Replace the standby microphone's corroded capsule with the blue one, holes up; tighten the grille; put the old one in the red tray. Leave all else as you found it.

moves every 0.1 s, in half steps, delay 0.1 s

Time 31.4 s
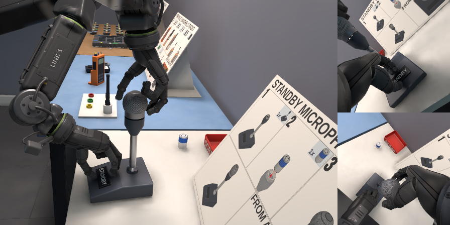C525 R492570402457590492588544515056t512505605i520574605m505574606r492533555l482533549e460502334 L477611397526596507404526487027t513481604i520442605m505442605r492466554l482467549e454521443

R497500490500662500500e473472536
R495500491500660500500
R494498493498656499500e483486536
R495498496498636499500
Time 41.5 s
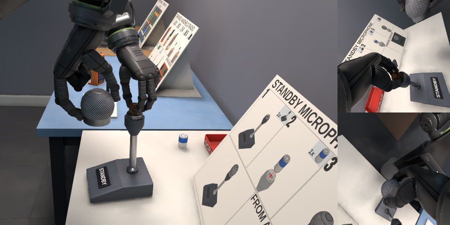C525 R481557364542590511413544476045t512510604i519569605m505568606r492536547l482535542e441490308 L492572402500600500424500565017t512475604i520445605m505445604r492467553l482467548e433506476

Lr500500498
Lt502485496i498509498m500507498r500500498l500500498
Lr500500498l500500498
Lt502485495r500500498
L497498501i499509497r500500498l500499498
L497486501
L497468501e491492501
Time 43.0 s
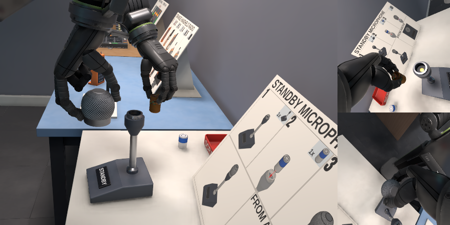C525 R481557364542590511413544476045t512510604i519569605m505568606r492536547l482535542e441490308 L503573415499600500416500554017t512475604i520446605m505446605r491465547l482465543e433508480

L548622558501472498500e539590522
L546622557501474498500e538594519
L541624549501478498500e534588511
L530620538501482498500e530592510
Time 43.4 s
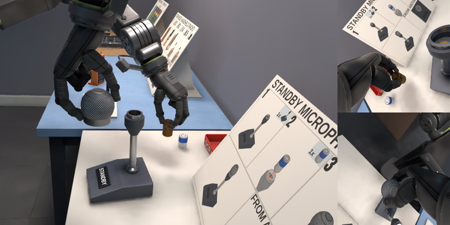C525 R481557364542590511413544476045t512510604i519569605m505568606r492536547l482535542e441490308 L511592424499600500409499542017t512475604i520446605m505446605r491465547l482465543e438520483

L516604524e522580509
L506582511e518562503
L500556504
L498538499
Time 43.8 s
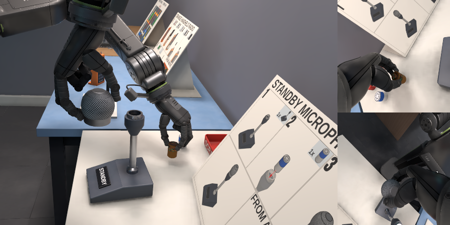C525 R481557364542590511413544476045t512510604i519569605m505568606r492536547l482535542e441490308 L514608428499600500407499536017t512475604i520446605m505446605r491465547l482465543e442533484

L498522499
hold
hold
Rm501495499
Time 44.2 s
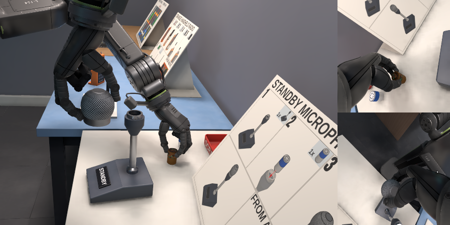C525 R481557364542590511413544476045t512510604i519569605m505568606r492536547l482535542e441490308 L514611428500600500407500536017t512475604i520446605m505446605r491465547l482465543e443536484

hold
hold
Lt501492498i499504499m500503499
L498500499500502500500t500499500i500500501m500500501
L498500499500504500500t500501500i500499500m500499500
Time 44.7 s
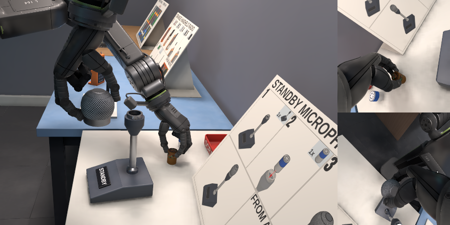C525 R481557364542590511413544476045t512510604i519569605m506568606r492536547l482535542e441490308 L514611428500600500407500536018t512476604i520445605m505446605r491465547l482465543e443536484

Lt500501500i500498500m500498500
Lt500502499i500498499m500498499
L498496499500500500500t500502500i500497500m500497500
L498480499t500509500i500492500m500491500r500501503l500501502
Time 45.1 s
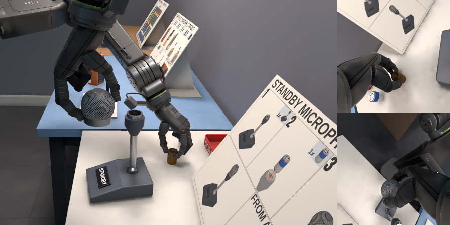C525 R481557364542590511413544476045t512510604i519569605m506568606r492536547l482535542e441490308 L514612428500600500407500537022t512478604i520443605m505444605r491465547l482465543e443536484

L499462504500496500500t500510500i500490500m500489500
L507448526500490500500t500509500l500502505
L519446555500482500500m500496500r500500505l500500503
L529462585500476500500l500500503e479488522
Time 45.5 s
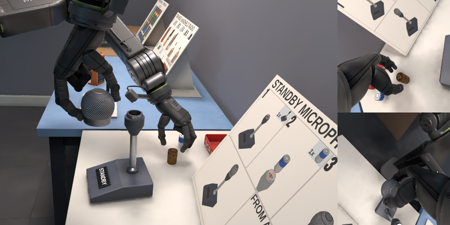C525 R481557364542590511413544476045t512510604i519569605m506568606r492536547l482535542e441490308 L515606429500600500406500535042t512488604i520433605m505433605r491466550l482467546e442534485

L536480600500474500500e481496520
L530494592500478500500r500500502
L523498572500482500500
L513498542l501500501
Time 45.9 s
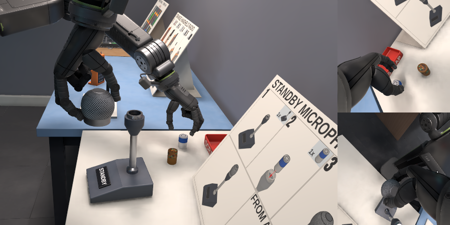C525 R481557364542590511413544476045t512510604i519569605m506568606r492536547l482535542e441490308 L520603444500600500402500522044t512489604i520433605m505433605r491466555l481466548e439533488

hold
Rt502511499i500494500m499495499
L499500502l500501501
L497500501
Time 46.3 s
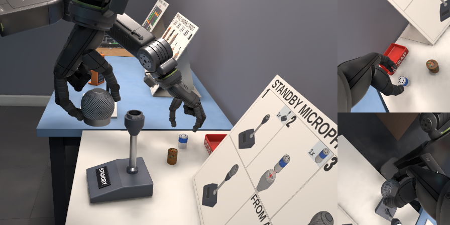C525 R481557364542590511413544476045t513510604i520569605m506568606r492536547l482535542e441490308 L522603448500600500402500519044t512489604i520433605m505433605r491466555l482466549e438533489

hold
L497502501t500497500i500503500m500502500
L497516501t500492500i500508500m500508500
L497534503t500488500i500512500m500512500
L497544503t500489500i500512500m500512500
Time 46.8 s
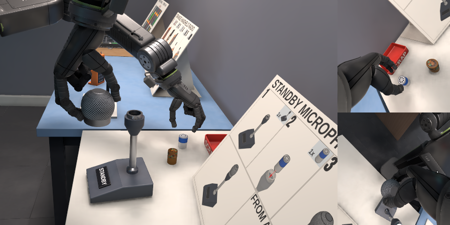C525 R481557364542590511413544476045t513510604i520569605m505568606r492536547l482535542e441490308 L522604448500600500402500519039t512487604i520436605m505435605r492466555l482467550e438534490

L497544501t500490500m500510500
L498534499t500493500i500505500m500505500e506530500
Rt500511499 L498520499t500501500i500501500m500499500e504524501
Lt501496499i499503499m500502499e501520503
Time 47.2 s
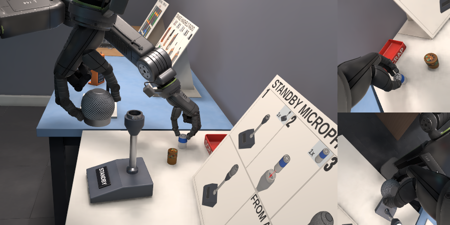C525 R481557364542590511413544476045t513510604i520569605m505568606r492536547l482535542e441490308 L522610448500600500402500519018t512477604i520446605m505447605r492466555l482467550e439537489

Lt502492498i499504499m500505498r500500498l501500498
Lt502489497i499506498m500506498
Lt502488497r500500497
Lt502487496i499506498m500506498l500500498
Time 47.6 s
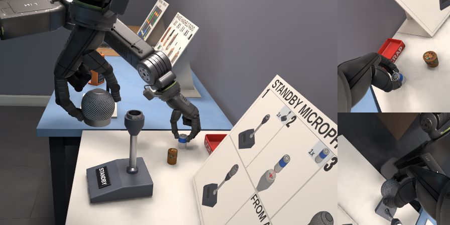C525 R481557364542590511413544476045t513510604i520569605m505568606r492536547l482535542e441490308 L522611448500600500402500519018t512477604i520447605m505447605r492466554l482467549e439539490

Lt502486496i499507498r500500498l500500498
Lt502485496m500507498r500500498
Lt502484496i498508498r500500498l501499498
L498498499t502483495i498509498m499508497r500500498
L498484499
L497464497i498509497r500499498l500500498
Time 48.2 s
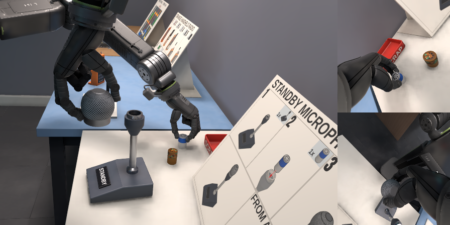C525 R481557364542590511413544476045t513510604i520568605m505568606r492536547l482535542e441490308 L522611448500600500402500519017t512477604i520447605m505447605r492466550l483466545e439539490

L490432487500504500500
L481408473501508498500
Rt499511499m501495499 L466398450501516498500
L453398430500524500500r500499499l500499499
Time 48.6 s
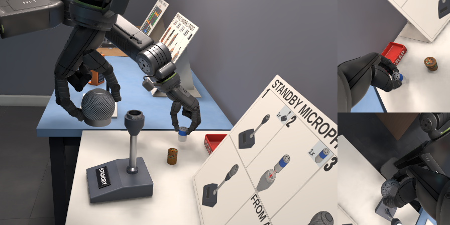C525 R481557364542590511413544476045t513510604i520568605m505568606r492536547l482535542e441490308 L521604447500600500402500520017t512477604i520447605m505447605r492466549l482466544e437536491

L443402415500530500500e487450495
L439406409499532502500
L438408407499532502500
L438408407499532502500r499499499
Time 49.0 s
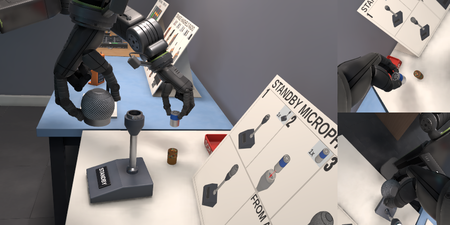C525 R481557364542590511413544476045t511510604i520568606m506568606r492536547l482535542e441490308 L513588435501600500406501533017t512477604i520447605m505447605r492465548l482465543e435528491

Rt502511499 L439406405500532500500
L436408406500532500500e501456475
L435410403500532500500e503454471
L435418403499532502500e506458468
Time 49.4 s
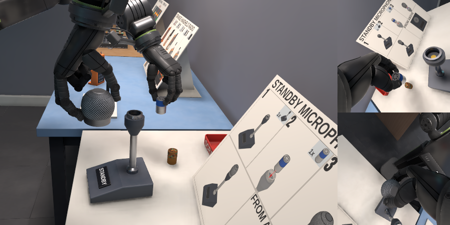C525 R481557364542590511413544476045t512510604i520568606m506568606r492536547l482535542e441490308 L504574421501600500413500549017t512477604i520447605m505447605r491464547l482465543e434521489

L439442409499530502500e511468468
L446468418499526502500
L461498441t501483495
L477516467
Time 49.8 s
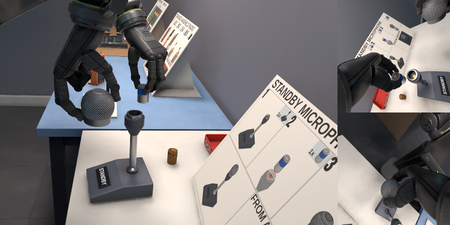C525 R481557364542590511413544476045t512510604i520568606m506568606r492536547l482535542e441490309 L495563407500600500422500562017t512477604i520447605m505447605r491464547l482465543e435515484

L487518484500504500500
hold
hold
hold
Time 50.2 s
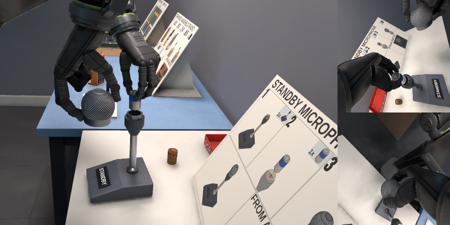C525 R481557364542590511413544476045t512510604i520568606m506568606r492536547l482535542e441490309 L492566402500600500424500565017t512477604i520447605m505447605r491464547l482465543e436515482

hold
L498502499
L498504499
L498508499
L498512499
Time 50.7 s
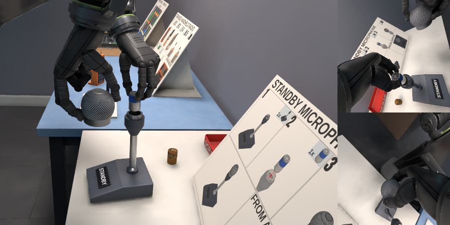C525 R481557364542590511413544476045t512510604i520568606m506568606r492536547l482535542e441490308 L492566402500600500424500565017t512477604i520447605m505447605r491464547l482465543e436516482

L498516499
L497520501
L497522501
L497520501
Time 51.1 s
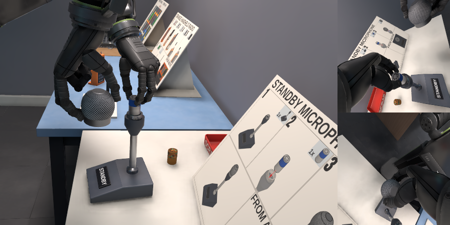C525 R481557364542590511413544476045t512510604i520568606m506568606r492536547l482535542e441490308 L492569402500600500424500565017t512477604i520447605m505447605r491464547l482465543e437517482

L498516499
L498512499
Rt502512499m499496499 L498508499
hold
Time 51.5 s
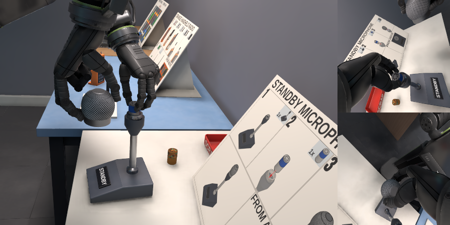C525 R481557364542590511413544476045t512510604i520568606m506568606r492536547l482535542e441490308 L492572402500600500424500565017t512476604i520447605m505447605r491464547l482465543e437518482

Lt500483494
hold
hold
L497500501500502500500t501491498i500505499m500504499
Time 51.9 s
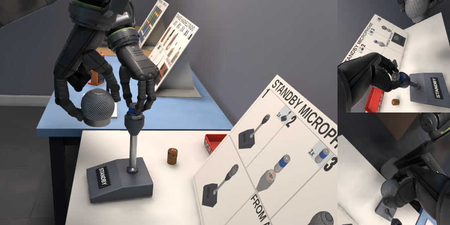C525 R481557364542590511413544476045t513510605i520568606m505568606r492536547l482535542e441490308 L492572402500600500424500565017t511476604i520447605m505447605r491464547l482465543e438518482

L497500501500504500500t501500500i500499500m500501500
Lt501501500m500499500
L498496499t501501500i499498500m500498500
L498482499t500502500i500498500m500498500
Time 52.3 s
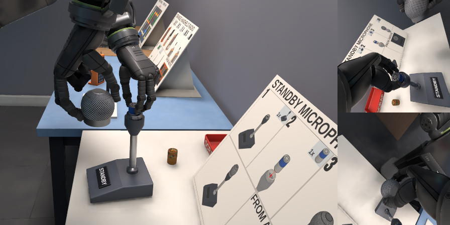C525 R481557364542590511413544476045t513510605i520568606m505568606r492536547l482535542e441490308 L492572402500600500425500566020t511478604i520446606m504446606r491464547l482465543e438518483

L494466500t500502500i500497500m500497500
Rt500511499i499494499 L475452497500498500500t500508500i500491500m500491500r500502502l500500502e482474502
L451450493500496500500t501510500i500488500m500488500r501503503l500501503e473466504
L421466488t501508500r500500504l500502505e466464510
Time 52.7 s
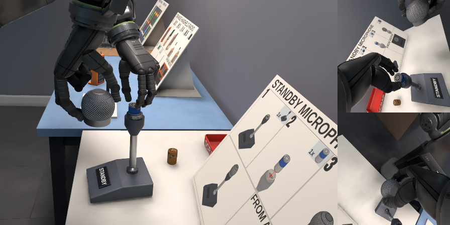C525 R481557364542590511413544476045t513510605i520568605m505568606r492536547l482535542e441490308 L491568402500600500425500566026t512481604i520442606m505442606r491464547l482465543e437517483

L401488484500496500500r500500503e467470513
L405512484499492497500m501498499r500500502l500500503e473474509
L423530487500484496500r500500502l501500501
L449546488498472493500r500500502l501500501
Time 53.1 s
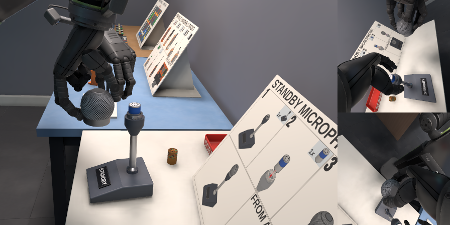C525 R481557364542590511413544476045t513510605i519568605m505568605r492536547l482535542e441490308 L478565400501600500423501564044t512489604i520432606m505432605r491466552l482467548e431511484

L467554491500464489500l500500501
L481562493499456487500r500500502l500500501
L488566491500454485500l500500501
L492570493498452484500
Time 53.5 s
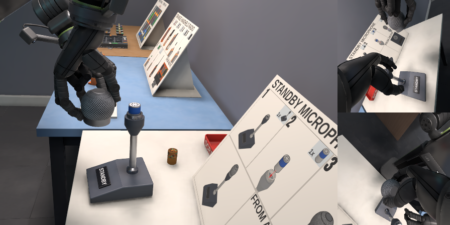C525 R481557364542590511413544476045t513510605i519568605m505568605r492536547l482535542e441490309 L472573399506600500414505550044t512489604i520432606m506432605r492466554l482467549e432509481

R499498502t499511499m501496499 L493570491498452484500r500500501e557514432
R501500513 L493570491496452483500e557510417
R506500533 L493570491496452483500e552502400
R513502559e534506550 L493570491498452484500e549502386
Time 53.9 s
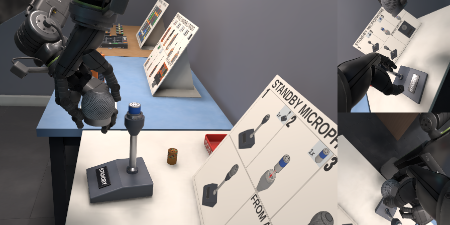C525 R481557364542590511413544476045t512510604i519568605m506568605r492536547l482535542e442490309 L471584397513599502404512526044t513489604i520432606m506432605r492466555l482467550e440511471

R521504584 L494570493498452482500e545506376
R525506605 L498568495498454484500e539512375
R528508619 L503568497500458485500e529512378
R530508626501500498500e537514622 L516566502500470489500e525524411
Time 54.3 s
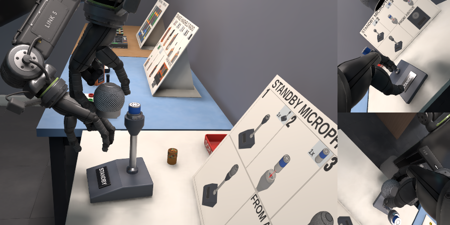C525 R484558375542590511413543476045t511510604i519568605m506568605r492536547l482535542e447491319 L471596396521598505402521500044t513489604i520432606m506432605r492466555l482467550e448511453

R530508626e524514630 L527564508e525536448
R528508614t502511499e511512625 L529556509e524544484
R522512597e504514609 L522548509e521546502
R513518565e505516573 L513538505
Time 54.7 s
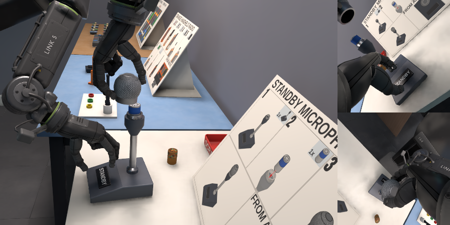C525 R489559394542590510413543476045t512510604i519568605m506568605r492536547l482535542e452493338 L475606397524597508404525487044t513489604i520432606m506432605r492466555l482467550e452516442

R506524535e511516539 L506530502
R501520513501500498500e512512513 L500520500
hold
R500504500 L500510500
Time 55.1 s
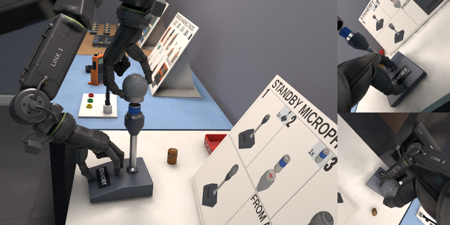C525 R491562402542590511413544476045t512510605i519568605m506568605r492536547l482535542e452495347 L476611397525597508404526487045t513489604i519432605m506432605r492466555l482467550e454521442

L502508501499500502500i501501500
hold
Li501502500
L500508500m500500501
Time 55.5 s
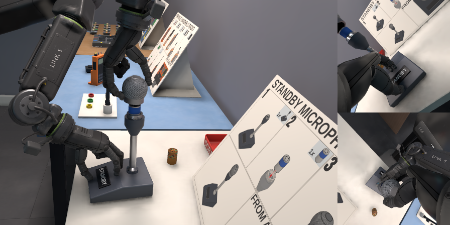C525 R491563402543590511413544476045t512510605i519568605m506568605r492536547l482535542e453495347 L476611397525596508404526487045t513490604i519432605m506432605r492466555l482467550e454521442

hold
Lt500499501
R503500499
hold
Lt500499500m500500501
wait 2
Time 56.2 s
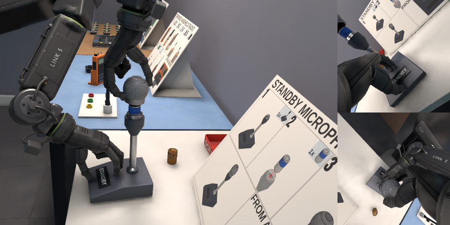C525 R491563402543590511413544476045t512510605i519568605m506568605r492536547l482535542e453495347 L476611397525597508404526487044t512489605i520433605m505432605r492466555l482467550e454521442

R498508499499500491500 Li500501501
R496518499500500485500e496496494
R496526500e503502493
R496530500499500491500e512510492
R498528499e518516492
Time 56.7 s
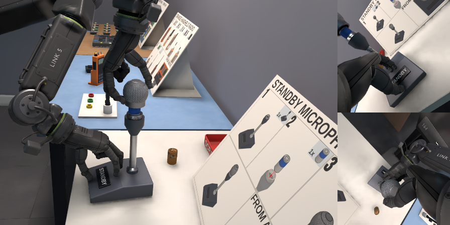C525 R491565402548587510416549476045t512510605i519568605m506568605r492536547l482535542e453495346 L476611397526596508404526487044t512489605i520433606m505432605r492466555l482467550e454521442

R500524500e518518492 Lt501499500
R500520500e518518492
R500516500e516516491 Lt501498500
Li500500499
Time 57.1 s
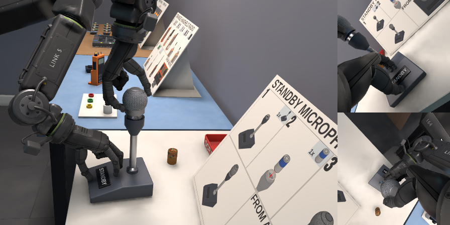C525 R491569402549586510417550476045t512510605i519568605m506568605r492536547l482535542e455497345 L476611397526596508404527487044t512489605i520433606m505432605r492466555l482467550e454521442

hold
hold
hold
R499500502500524500500t502514498i500494500m499494499e513514494
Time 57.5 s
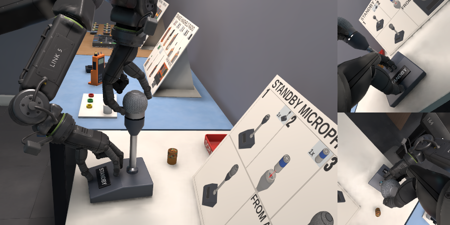C525 R491570402549587510417550476045t512510605i519568605m506568605r492536547l482535542e457498345 L476611397525596508404526487044t513489605i520433605m505432605r492466555l482467550e454521442

R499500504500552500500t502521496i500490499m499491498e524528488
R500500506500594500500t502523496e530534488
R503500508500624500500t502524496i499489499m499489498e527532491
R505500509500646500500e524528494
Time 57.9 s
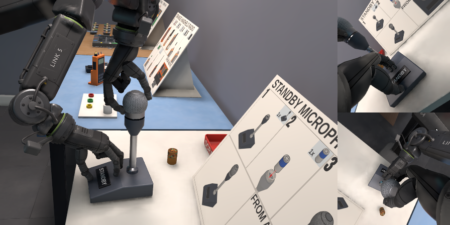C525 R491570402550587499413550495044t512510604i520567605m505567605r492536547l482535542e459501343 L476611397525597508404526487044t513489605i520433605m505432605r492466555l482467550e454521442

R507502509501656498500e520526493
R510502508501660498500e518522488
R511502504501662498500e513518484
R512502503502662501500e511512478
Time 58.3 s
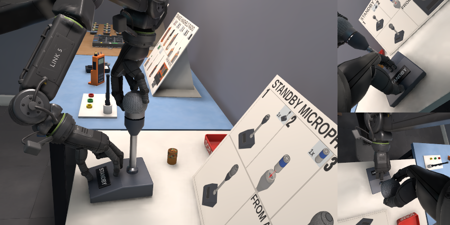C525 R492570403534586462437550559044t512511605i520568605m505568605r492536547l482535542e463505343 L476611397525596508404526487044t513489605i520433605m505432605r492466555l482467550e454521442

R513502499500662500500e507508477 Lt500499499
R512502496500660500500e504502474
R511502494500660500500e500498472 Lm500500502
R510502491501660498500e496492473 Li500499501
